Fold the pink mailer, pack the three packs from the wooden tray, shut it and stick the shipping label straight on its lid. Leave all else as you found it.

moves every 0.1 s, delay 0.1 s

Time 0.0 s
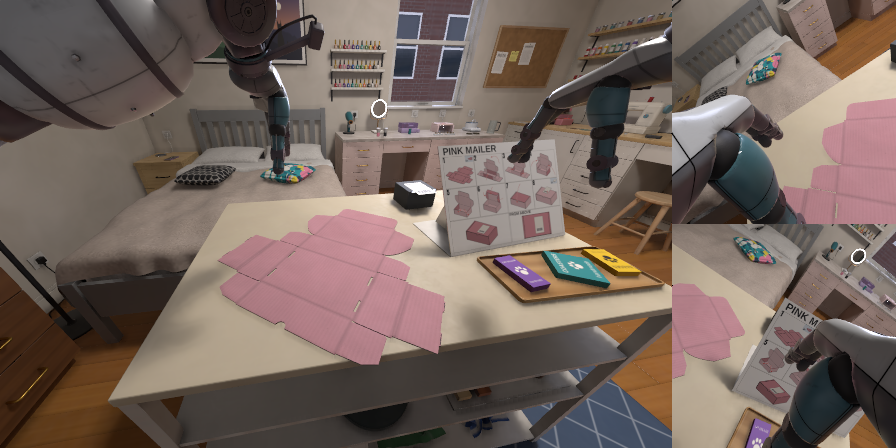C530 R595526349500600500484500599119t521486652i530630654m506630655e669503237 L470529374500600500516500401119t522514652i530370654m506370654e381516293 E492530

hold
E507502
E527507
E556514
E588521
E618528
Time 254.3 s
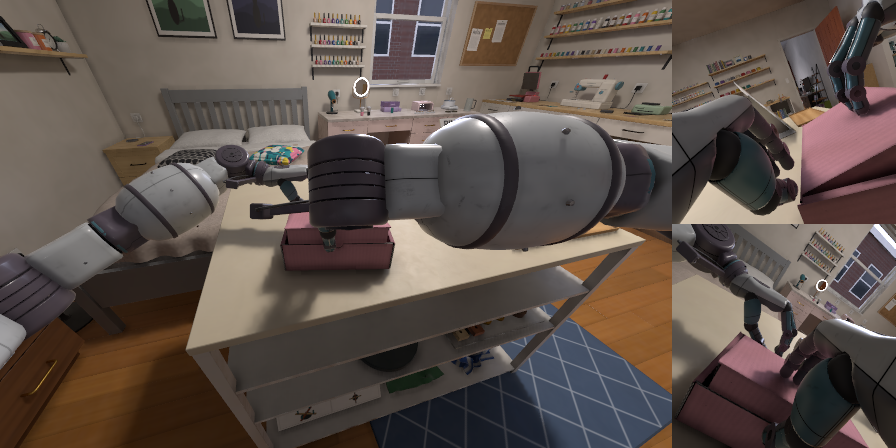C534 R497568348499595531497469595065t522516653i530601654m505602654e614528307 L488579390559580487420556479013t522458653i530426655m506426654e376570303 E504534

R500509496495500500500 L464482498506488508500e464475476
R500508497496500500500 L459479495507486509500e461473471
R500508498497500500500m501498501 L459480494507486509500e464475470
R500508500497500500500m501497501 L460480495507487509500e468475470
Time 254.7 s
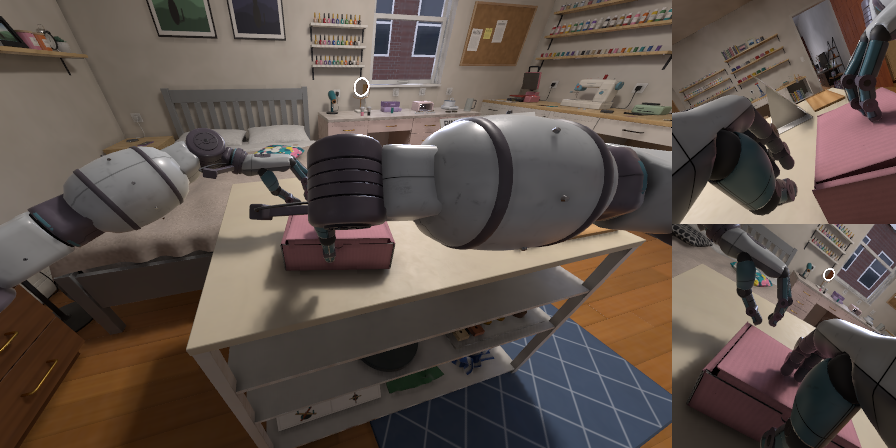C534 R497571346499597524497476597076t521510653i530605654m505608654e614530307 L475572392551586501418550471013t521458653i530425655m506426654e363561294 E504534

R500508500497500500500m501496501 L463481496506488508500e472476472
L475487498504492505500
Rm500496500 L490496499
R500504501m500495500 L499501501500499501500
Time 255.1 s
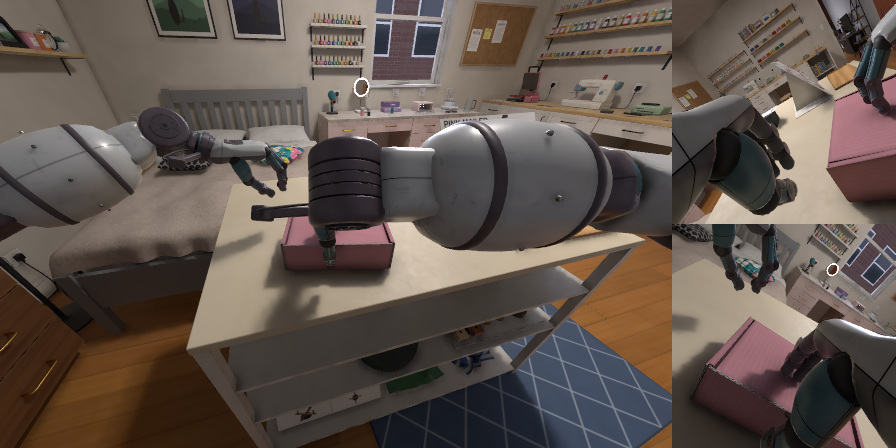C534 R497573346500598521497479598076t521510653i530605654m506608655e614531308 L458564391539590518419543460013t521458653i530425655m506426654e352551284 E504534

Rm500494500
hold
Rm500495500
R500502500t500498500i500503500m500496500 L500499499t500502500i499499500m500498500
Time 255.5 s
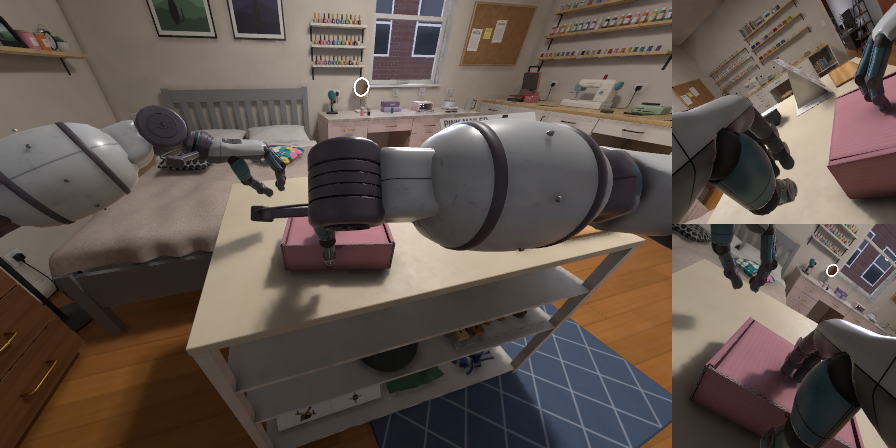C534 R497573346500598522497478598076t521510653i530605654m506607655e614530307 L457564391538591519419542459013t521458653i530425655m506426654e352551283 E504534

R500488499t500495500i500506500m500501500e500490499 L498492488502495498500t500504500i499496500m500496500
R501471499t500491500i500509500m500505500e502480497 L495483473505488496500m500496500
R511462499503499501500t500489500i500511500m500512500 L493477463506485494500i500497500
R525467500508498501500t500489500i500511500m500513500 L493476460506484494500
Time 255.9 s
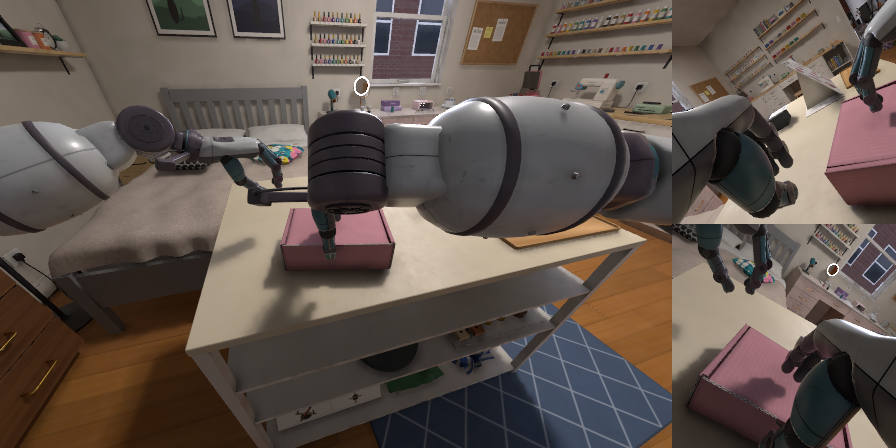C534 R497566345499598521497479598087t521504654i530612654m506610655e615527306 L456559384538588527426547452020t521462653i529422655m506422654e347549276 E504534

R539478503511496502500t500489500i500508501m500513500 L495478463506485494500
R547484505513495502500t500490499i500509500m500512500e554506458 L496478465506485494500
R551486504515495502500t500492498i500508499m500510500e556510450 L495478464505485494500
R550485503516495503500e556512443 L494478463505485494500
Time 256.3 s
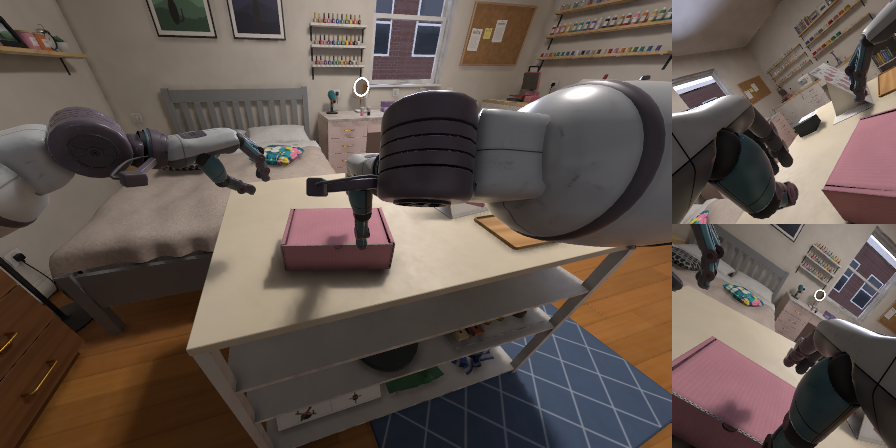C534 R514556348495593537492463592115t521490653i530626655m506626655e631526294 L453549369537582543442557442021t521462653i530421655m506421654e336543257 E504534

R550485503516495503500i500503499e553515438 L494478463506485494500
R551486504515495503500e548517434 L495478464506485494500
R551488505515495503500e543518431 L495478465506484495500
R551487505515495503500e537516429 L495478467505485495500
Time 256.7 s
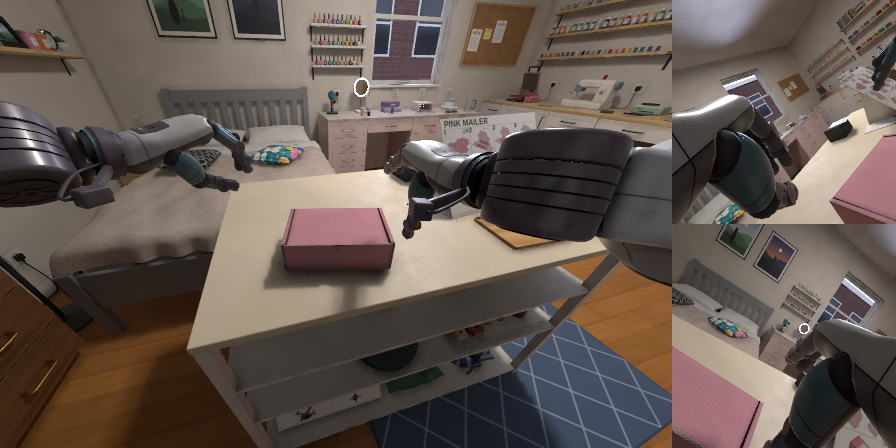C534 R534549350489582556487442581119t521487652i530630654m506630655e654532269 L451539354533575558461567436021t521462653i530421655m506421654e331540242 E504534

R551486504515495503500e531514428 L496485479504490496500
R551486505516495503500e525512429 L498495493
R550487507516495503500
R548489507515495503500
